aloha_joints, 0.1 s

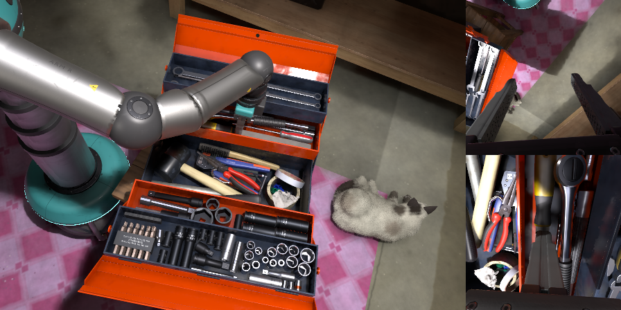R joints 65 41 -77 68 77 -80 58, 478 -257 127, -3 3 -100, 54 84 1, 0. L joints 110 37 -86 96 108 -104 62, 397 118 442, 0 0 -100, 0 100 0, 80. Torso joints 265. Camera 228 -680 897, 24 41 -88, 93 -35 9
[1.923, 0.650, -1.495, 1.679, 1.889, -1.823, 1.081, 1.00, 1.136, 0.724, -1.351, 1.179, 1.337, -1.397, 1.012, 0.00, 0.265]

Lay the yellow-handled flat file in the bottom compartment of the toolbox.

[1.924, 0.649, -1.494, 1.676, 1.891, -1.825, 1.080, 1.00, 1.147, 0.724, -1.369, 1.175, 1.355, -1.393, 1.002, 0.00, 0.264]
